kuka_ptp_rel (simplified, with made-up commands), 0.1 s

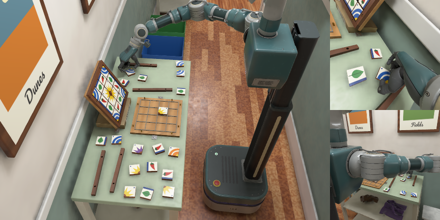R joints 80 42 -97 64 112 -41 -24, 676 -182 26, -9 12 -99, 80 59 0, 32, tips 16 14 108, 16 80 109, 6 44 74, -10 40 66, -21 39 59. Torso joints 707. Base. Camera 349 1054 1105, 7 -66 -74, -99 -10 0

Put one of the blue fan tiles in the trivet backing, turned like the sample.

PTP_REL {A1 -0.80, A2 -0.30, A3 0.36, A4 -0.75, A5 0.18, A6 0.24, A7 -0.79}
GRIP(31.8)
